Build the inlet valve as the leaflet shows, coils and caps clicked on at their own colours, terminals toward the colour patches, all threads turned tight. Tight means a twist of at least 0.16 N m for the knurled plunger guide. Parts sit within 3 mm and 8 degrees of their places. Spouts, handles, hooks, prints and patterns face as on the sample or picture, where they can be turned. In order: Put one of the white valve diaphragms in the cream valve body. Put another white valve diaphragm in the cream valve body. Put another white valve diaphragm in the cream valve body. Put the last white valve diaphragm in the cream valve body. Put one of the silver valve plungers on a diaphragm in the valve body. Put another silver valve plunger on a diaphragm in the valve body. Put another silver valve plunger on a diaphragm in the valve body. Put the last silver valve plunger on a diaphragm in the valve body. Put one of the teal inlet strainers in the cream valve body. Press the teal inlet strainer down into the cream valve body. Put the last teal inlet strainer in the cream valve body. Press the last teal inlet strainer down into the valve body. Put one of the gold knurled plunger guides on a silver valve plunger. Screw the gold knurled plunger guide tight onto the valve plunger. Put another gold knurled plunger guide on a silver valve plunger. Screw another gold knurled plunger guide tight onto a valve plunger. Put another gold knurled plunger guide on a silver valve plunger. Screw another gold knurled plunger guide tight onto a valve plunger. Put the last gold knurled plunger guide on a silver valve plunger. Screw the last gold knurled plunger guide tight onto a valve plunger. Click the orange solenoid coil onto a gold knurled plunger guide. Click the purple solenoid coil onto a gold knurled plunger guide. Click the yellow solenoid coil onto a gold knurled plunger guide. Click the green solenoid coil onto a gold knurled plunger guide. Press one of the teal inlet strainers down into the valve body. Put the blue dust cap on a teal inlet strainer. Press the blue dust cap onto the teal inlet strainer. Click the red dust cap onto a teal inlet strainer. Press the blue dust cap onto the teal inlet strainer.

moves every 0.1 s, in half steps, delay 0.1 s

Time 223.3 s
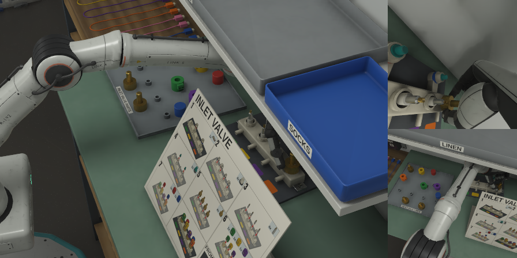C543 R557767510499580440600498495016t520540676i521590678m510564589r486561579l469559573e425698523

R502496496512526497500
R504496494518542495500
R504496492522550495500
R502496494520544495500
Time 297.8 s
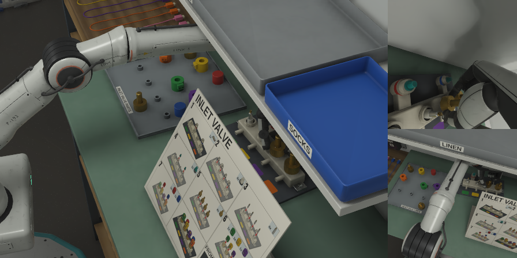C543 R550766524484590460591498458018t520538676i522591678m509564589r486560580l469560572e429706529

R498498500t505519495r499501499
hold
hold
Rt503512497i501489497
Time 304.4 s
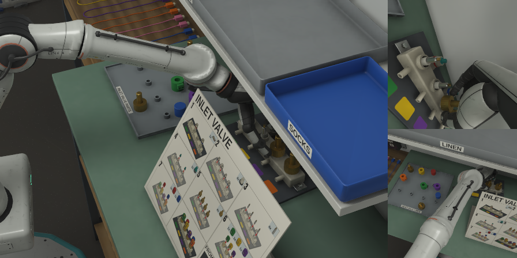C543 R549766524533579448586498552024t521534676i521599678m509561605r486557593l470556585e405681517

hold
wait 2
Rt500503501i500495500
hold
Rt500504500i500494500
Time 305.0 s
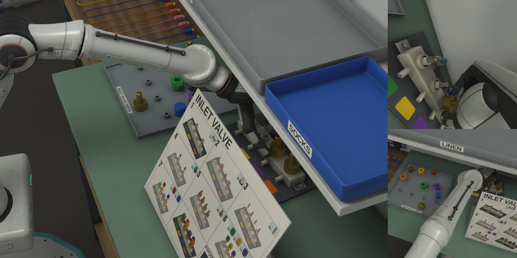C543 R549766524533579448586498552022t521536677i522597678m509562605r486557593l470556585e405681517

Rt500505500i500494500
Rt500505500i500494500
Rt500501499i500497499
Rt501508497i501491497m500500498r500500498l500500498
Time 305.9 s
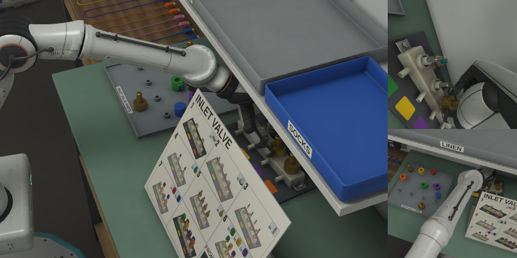C543 R549767524533579449585498552015t521540676i521591678m509562599r486557588l470556579e405681517

R498498500500502500500m500500496r500501496l500501497
R500498500504518502500m500500496r500501496l500501497
R504496500506536504500m500500496r499501496l500501497
R506496500510554504500m500500496l500501497
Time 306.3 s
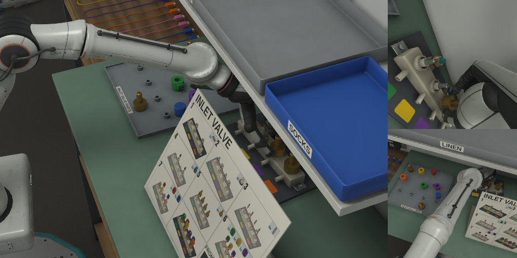C543 R549766524525581447591498541015t521540676i522591678m509562593r486558582l470558575e408683519

R508496500512566503500m500501497r499502498l500501498
R510496498512570501500
R508496498512568499500m500502498r500502499l500501499
R506496496510566498500
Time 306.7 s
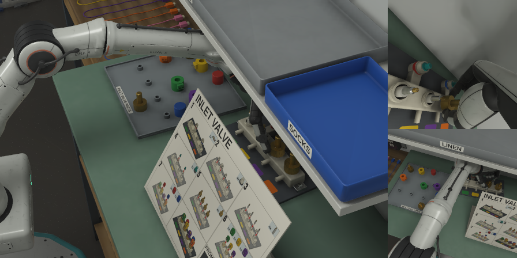C543 R550766524501586449600498498015t521540676i522590678m509563590r485560580l469559573e416690524

R506496496510564498500
R504496496508552498500
R502496496504536498500
R500498498502520498500
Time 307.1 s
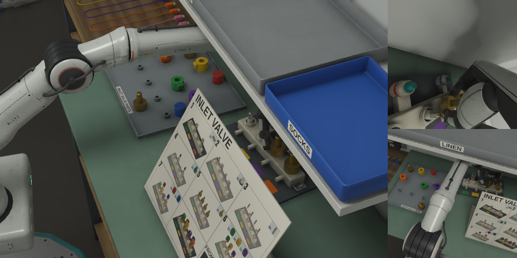C543 R550766524483590460590497457016t520540676i522590678m509564589r486561580l469560572e429705529

R498498500
Rt504519495
hold
Rt503513497i502488497
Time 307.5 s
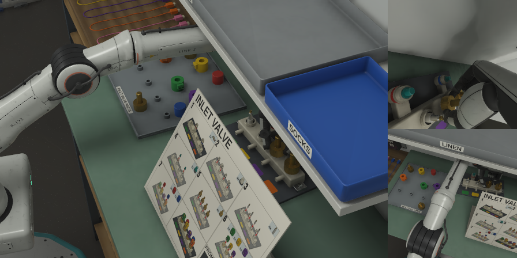C543 R550766524482590461587497451016t520540676i522590678m509564589r486561580l469560572e431710530

R498498500500502502500t500504499i500497499
R498498500498498502500t500499500i500501500
R496498500496478502500t499499500i500501500
R494498502492458502500t500498500i500501500
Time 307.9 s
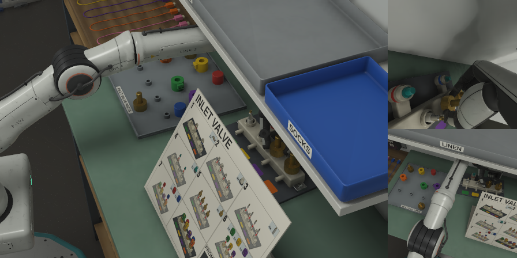C543 R550766524482590460589497454019t520538676i522592678m509564589r486561580l469560572e432711531

R492498502490446502500t500498500i500502500
R492500504490438502500t500496500i500506500m500500503r500499502l500499502
R490500502490434500500t501496500i500506500m500500506l501497504
R486500501488428499500i500504500m500499508r500497509l501497508
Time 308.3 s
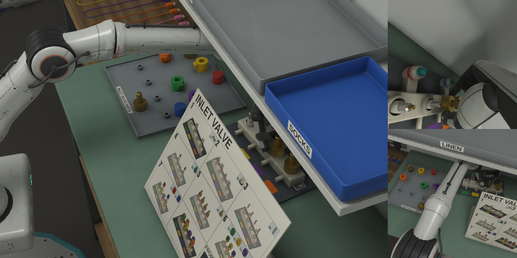C543 R550766524502584447600498501026t520534676i522598678m509564592r486560581l469558574e418692525

R486500499488426497500t501500500i500501500m499500508r500498506l501499504
R488500497490434494500i500499500m499500506l501500502
R490498494494450494500m500500503r500500503l501500502
R494498496498470498500m500500503
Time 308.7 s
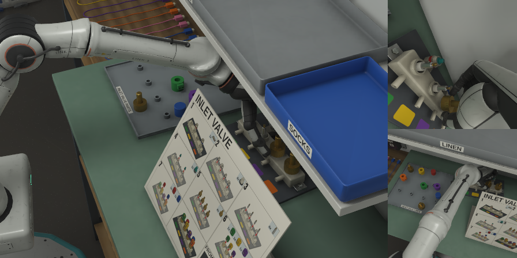C543 R549767524528579445590499544026t521534676i522599678m509564600r486558588l469557579e408683520

Rm500500503r500500503l500500502
Rm500500503r500500503l500500502
Rr500500503l500500502
Rt500502500i499497500m500499503l501499503
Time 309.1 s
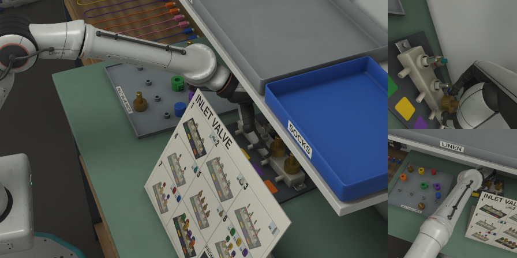C543 R549766524533579448586499552026t521534676i522599678m509563603r486557592l469556582e406681517

Rt500504500i499495500
Rt500504500i500494500
Rt500504500i500494499
Rt500499500i500494500
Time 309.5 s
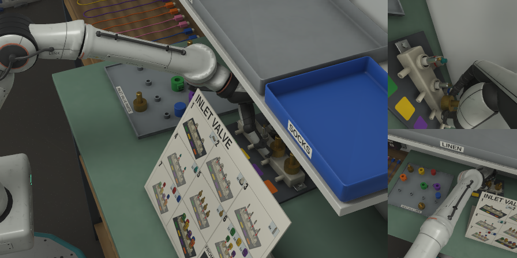C543 R549766524533579448586499551019t521537676i521593678m509562605r486558593l470555585e406681517

Rt500499500i500499500
Rt501507498i501493498m500500498r500500499l500500499
Rt501514497i502486496m500499495r500500496l501500496
Rt501516497i502484496
R496498500500498500500t501515497i502484496m500500495r500500496l501501496
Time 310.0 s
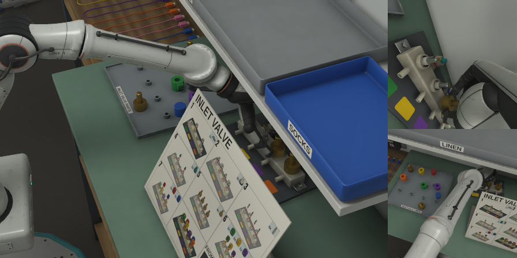C543 R549766524533579448586499551016t522539676i522591678m509562602r486557591l470555582e406681517

Rt501515496m500500495r500500496l501501496
R498500498500498500500i503484495m500500496r500500496
Rt502517496i503482495m500500496r500501496l500501497
R500498500504510502500m500500496r499501496l500501497
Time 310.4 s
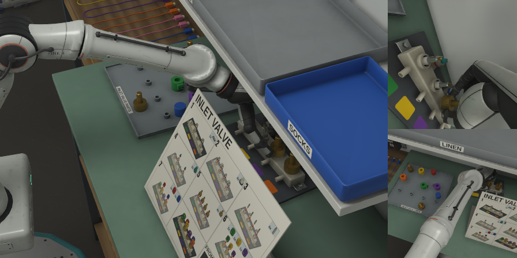C543 R549766524533579448585499553016t521539676i522591678m509562596r486557586l470557577e405681517

R502498500506528502500m500500496r499501496l500501497
R504498500508546504500m500501496r499501497l500501497
R508498500510562504500
R508496498512570501500m500502498r500502498l500501498
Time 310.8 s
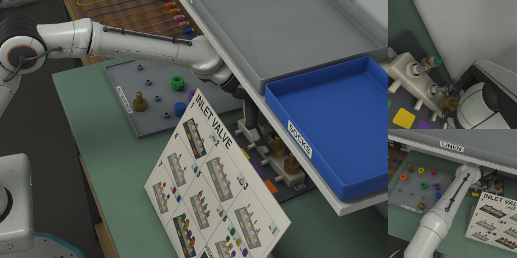C543 R550766524514583447597498523016t521539676i522590678m509563591r486559581l469558573e412686522

R508496498512570499500
R506498496512568499500
R506498496510566498500
R504498496508556498500
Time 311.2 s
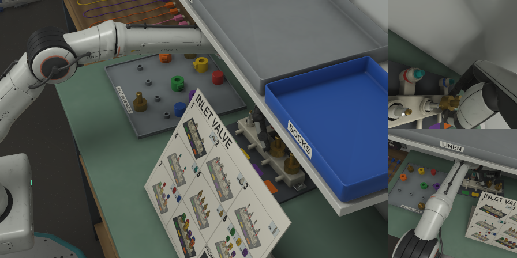C543 R550766524491588454597497477017t520539676i522590678m509564590r486560580l469559572e422696526

R502498496506544498500m500500499r499501499
R500498498504526498500
hold
Rt505518496
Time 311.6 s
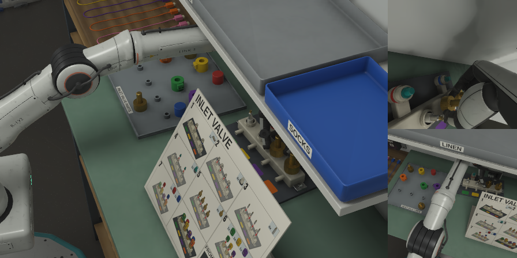C543 R550766524482591462587497451017t520539676i522590678m510564589r485561579l469559572e432710530

hold
Rt504516496i502485495r500501500
R498500500500502500500t502507498i501493498
Rt500499500i501500500r500499500
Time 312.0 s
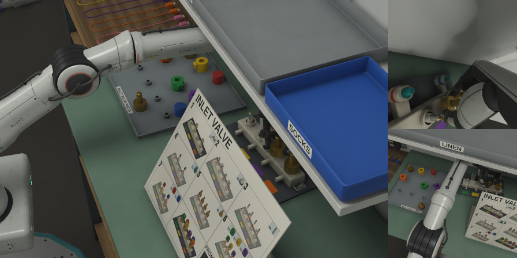C543 R550766524481590461587497452017t520539676i522590678m510564589r485561579l469559572e432710530

R496498500498488502500t500499500i500501500r500499500
R494498502494466504500t500498500i500501500
R494498502490450502500t500498500i500501500
R492500502488438501500t500496500i500503500
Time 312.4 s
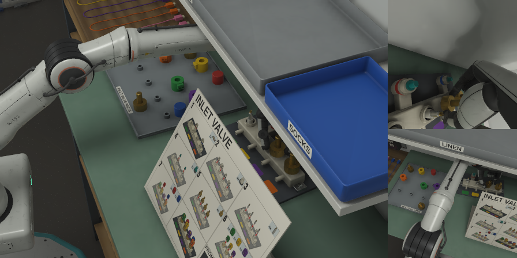C543 R550766524486588455594498466021t520536676i522593678m510564589r486560580l469559572e429706530

R490500502488432501500t501496500i500506500m500498507r500498506l501498505
R488498503488430501500t501498500m500497510r500498505l500498504
R486498501488426499500t501501500i500502500m499499512r500498510l501498508
R486498499490430496500m499500509l501499504
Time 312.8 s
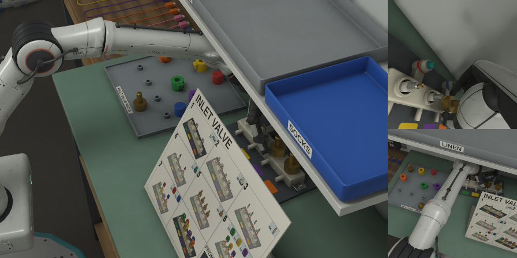C543 R550767524510582444599499517026t521533676i522599678m509561597r486558585l469557576e416690524

R490498496494444494500m500500503r500500506
R494498494496462494500m500500503r500500503l500500502
R496498494500482498500r500500502
Rl500500502
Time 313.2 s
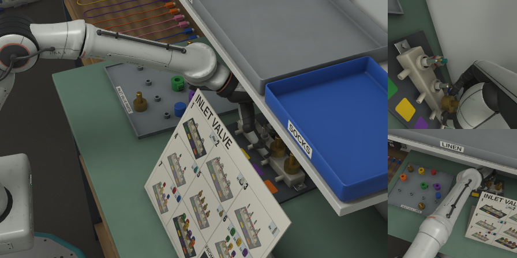C543 R549767524533578447586499551024t521534676i522599678m509561604r486557593l469556581e406681518

Rr500500501l501500502
Rl501500502
Rt500504501i499494500l501499502
hold
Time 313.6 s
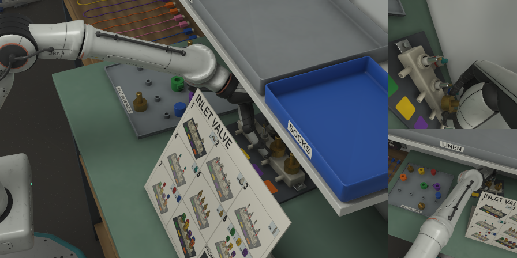C543 R549767524533579448586498552024t521535676i522599678m509561605r486557594l470556584e406681517

Rt501505500i500494500l500500501
R498498500500498500500t500507500i500493500
Rt500506499i500494499
R498498500500498500500t501512497i502488497m500501497r500501496l501501497
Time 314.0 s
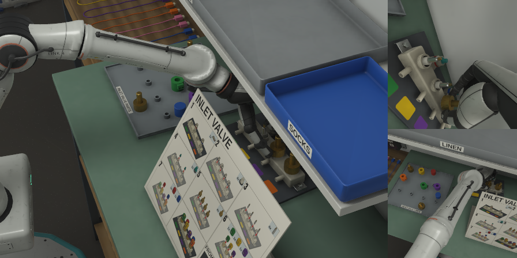C543 R549767524533579448585499553017t521538678i521593679m509561605r486557594l470556585e405681517

R500498500502506500500t502519494i503482494m500500495r500500496
R502498500504520502500t502520494i503481494r500500496l501501496
R504496502508538504500m500500495r500500496l501501496
R506494502510558504500m500500496r500500496
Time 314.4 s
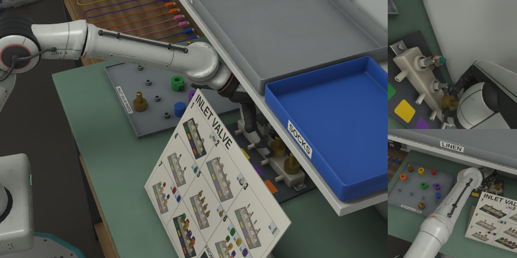C543 R549767524527581447590498543016t521539677i522592678m509562600r486557589l470557581e407682518

R508494502512568501500m500500496r500501496l500501497
R508494500512570499500m500500496r500501496l500500497
R508494498512568499500m500500496r500501496l500501497
R508494498510566498500m500500496r500501496l500501497
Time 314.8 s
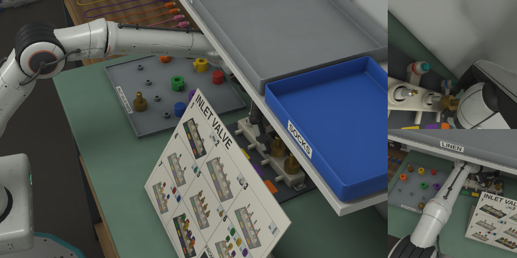C543 R550767524499586450600498494016t521539677i522592678m509562594r486558584l470558576e417691524

R506494498510560498500m500501496l500501497
R504494498508548496500t503520495r499502498
R502496498504534498500
Rt504520495i502483495m500501499r499502498
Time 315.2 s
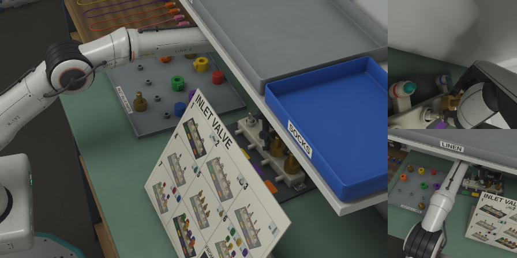C543 R550767524482590461588498453017t520539677i522591678m509563590r486560580l469559573e431709530

R498496500498504500500
hold
hold
Rt503512497i502490497
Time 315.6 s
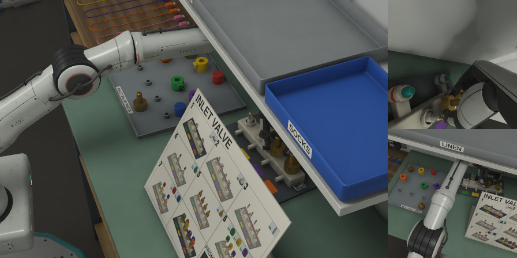C543 R550767524481590461587497451017t520539677i521591678m509564589r485561579l469559572e432711530

R498496502500498500500t500502500i500498500
R498496502498482500500t500499500i500501500
R496496504494462502500t500499500i500501500
R492498504490446502500t500499500i500501500
R490500502488438503500t500498500i500502500
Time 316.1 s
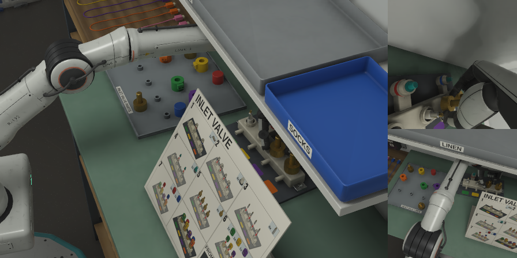C543 R550766524486589456593498465021t520537677i521594678m509564589r485561579l469559572e428704529

R488500503488432501500t500496500i500504500m500498504r500498503l501498503
R488500501488428499500t501497500i500504500m500499506r500499505l500499505
R486502499488426497500t501499500m500499508r501496507l501496506
R488502497490434496500r500498508l501498507
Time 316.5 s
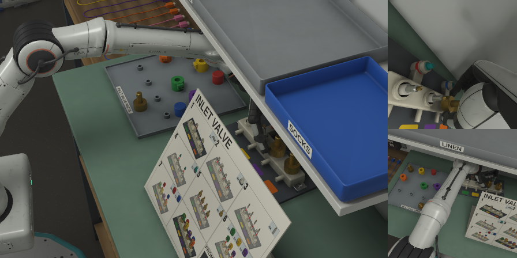C543 R550766524509583445599498514025t520533677i521597678m509562593r486559583l469558575e414688523

R490500496494448496500t501501500m500497506r500499506l501499506
R494498496498468496500m500498506r500501505
Rr500500503l501500502
Rr500500502
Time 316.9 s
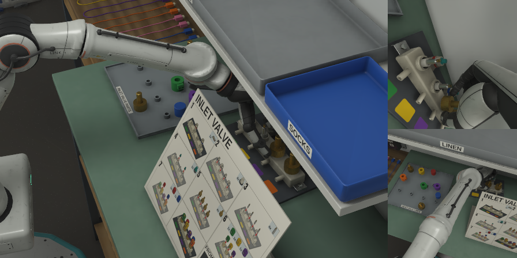C543 R549766524533578447586498551023t521534677i521599678m509559601r486557591l470555583e406681518

Rm499501502l500500501
Rt500503500i500498500m499502503r500500501
Rt500506500i500494500
Rt500506500
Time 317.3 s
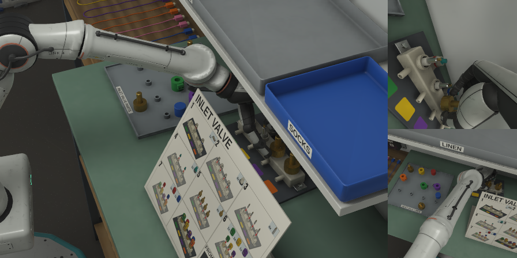C543 R549766524533579448586498551023t521535677i521599678m509560604r486557593l469555584e405681517

Rt500501500i500494500
Ri500494500
Rt500503499i500497499
Rt501511497i501491497m500500498r500500498l501500498
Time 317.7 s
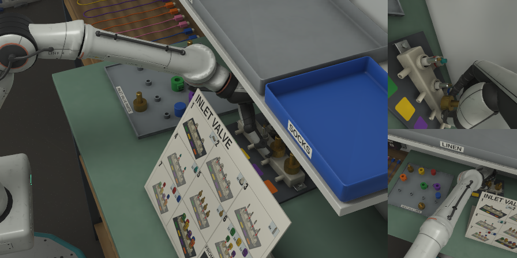C543 R549766524533579448586498551018t521537677i522592679m509561605r486557594l469555585e405681517

Rt501518495i502485495m500499495r500500496l501501496
Rt502521495i503482495m500500495r500500496
R498498500500498500500m500500495r500500496l501501496
Ri502482495m500500495r500500496l501501497
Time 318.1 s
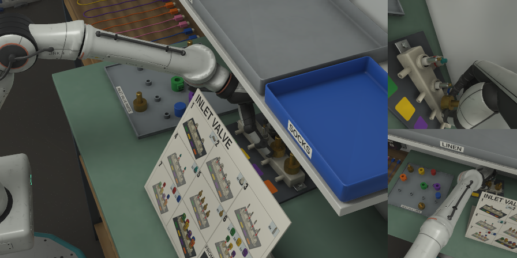C543 R549767524533579448586498552015t521540676i522591678m509562601r486557590l470556581e406681517

R498498500500498500500m500500496r500500496l501501497
Rm500500496r500501496l500501497
R500498500502510502500m500500496r500501496l500501497
R502498500506526504500m500500496r499501496l500501497
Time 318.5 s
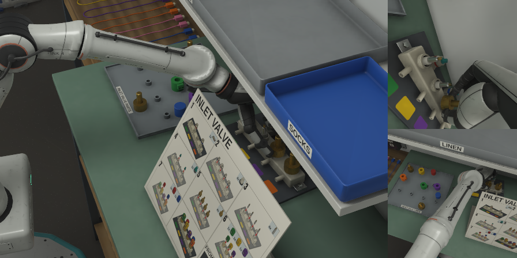C543 R549767524532579448587498550015t521540677i521592678m509562594r486558584l470558576e406681517

R506498500508544504500t502519495m500501496r499501497l500501497
R508496500510562504500
R510496500512570501500m500502498r500502498
R510496498512570499500
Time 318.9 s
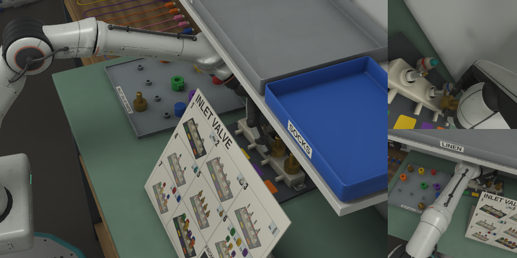C543 R550766524511584447599498517015t521540677i521592678m509563590r486559581l469559573e412686521

R508496496512568497500
R508496496512566497500
R506498496510558498500
R502498496506544496500
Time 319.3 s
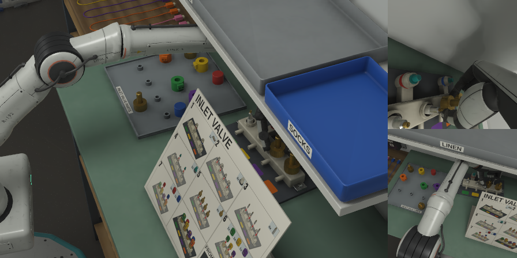C543 R550766524487589457595498467016t521540677i521591678m509564589r486560580l469559573e425700528

R500498498502528498500
R500498498500512500500
hold
hold
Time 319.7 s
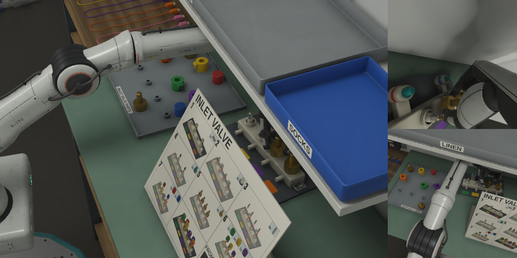C543 R550766524481590461588497452016t521540677i521591678m509564589r486560580l469559573e432710530

R498498500500502500500t501514497i502487497
R498498500500500500500t500504499i500496499
R498498500496482502500t500499500i500501500
R496500502492460502500t500499500i500501500
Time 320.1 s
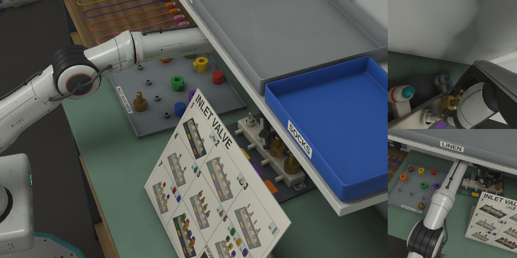C543 R550766524482589459590498456018t521539677i521592678m509564589r486560580l469559573e430708530

R492500502490446502500t500498500i500502500
R490500502490438502500t500498500i500503500
R490498502490434500500t500495500i500505500m500500503r500499502l500499502
R488498501488430499500t500497500m500497506r500499505
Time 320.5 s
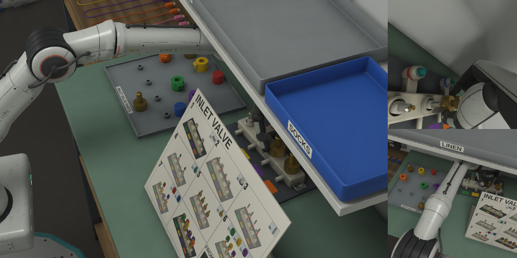C543 R550767524501585447600498500023t521535677i521596678m509564590r486560580l469559573e418692525

R486500499488426497500m500496508r500499505l501498507
R486500499490432496500m500499508r500498509l501499505
R490498496494448494500m500501506l500499503
R494500496498470496500t500501500m500502505r500499506l500500502
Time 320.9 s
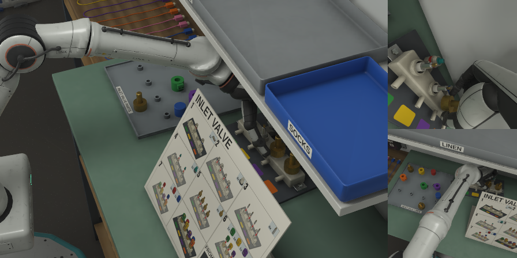C543 R549766524527579446590499544025t521534677i521599678m509561599r486557589l469557579e408683520

Rm500500503l500500502
R498498498502498500500m499500503r500500502l500500502
Rm499500503l500500502
Rt500502500i500497500l501499503
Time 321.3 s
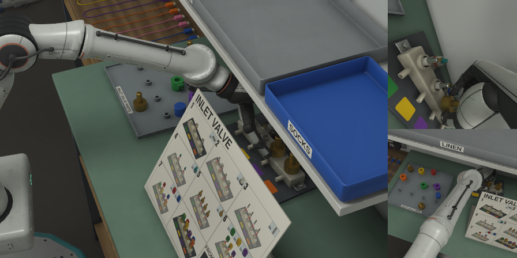C543 R549767524533579448586498552024t521534677i521599678m509561604r486557593l469557582e406681517

Rt501506500i500494500l501499503
Rt500506500i500494500
Rt500505500i500494500
Rt500500499i500494500
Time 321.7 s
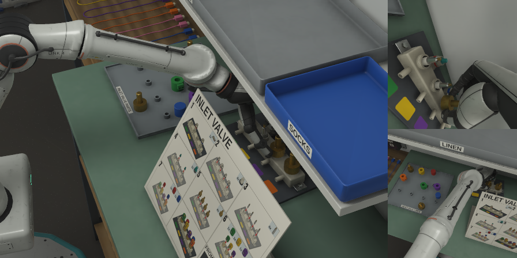C543 R549767524533579448586498551017t521539677i522594679m509561605r486557594l470555585e406681517

Rt500502499i500497499
Rt501510498i501491497m500500498r500501498l500500498
Rt501518496i502485495m500500495r500500496l501500496
Rt501521495i502481495r500500496l501501496
R498498500500498500500m500500495r500500496l501501496
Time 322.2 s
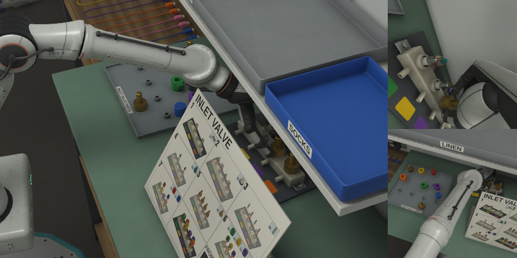C543 R549767524533579448586498551015t522540677i522591678m509562603r486557591l470556583e406681517

Rm500500496r500500496l501501496
R498498498500498500500i503482494m500500496r499500496
Rm500500496r499501496l500501497
R500498500502508502500m500500496r500501496l500501497
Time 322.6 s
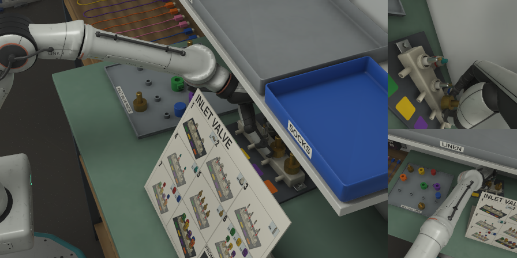C543 R549767524533579448585498552015t521540677i521591678m509562597r486557586l470557577e405681517

R502498500506524504500t502519495m500500496r500501496l500501497
R506498500508546504500m500500496r500501497l500501497
R508496500510562502500
R508496500512568501500m500501497r499502498l500501499
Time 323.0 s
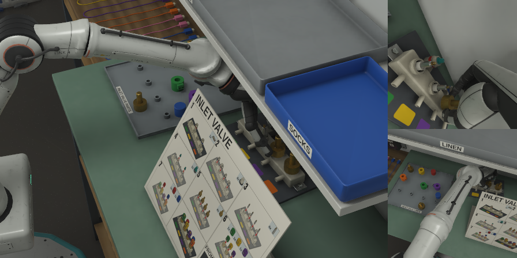C543 R549767524522582447593498536015t520540677i522591678m509562592r486558581l469558574e409684520

R508496498512570499500
R508496496512568499500
R508496496510564498500m500501500r500502499
R506496496508556496500
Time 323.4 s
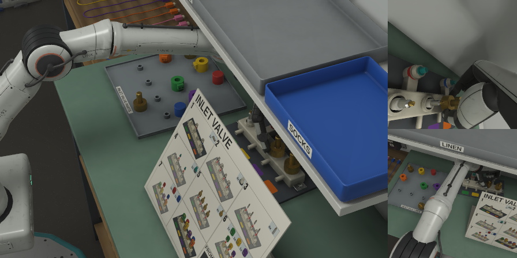C543 R550766524494587452599498484015t520540677i522591678m509563589r486560580l469559572e421696526

R502498496506544496500
R500498496504530498500
hold
Rt505520495
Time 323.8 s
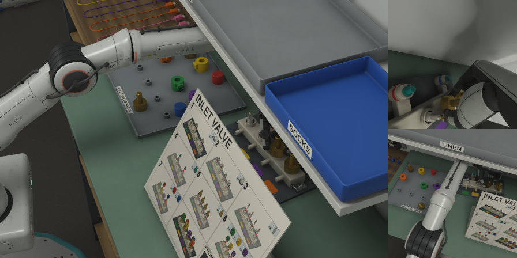C543 R550766524482591462588497452015t519540677i522591678m509564589r486561579l469559572e431709530

hold
Rt504519495i502483495
Rt502509498i501492498
R498498500500502500500t499500500i501500500
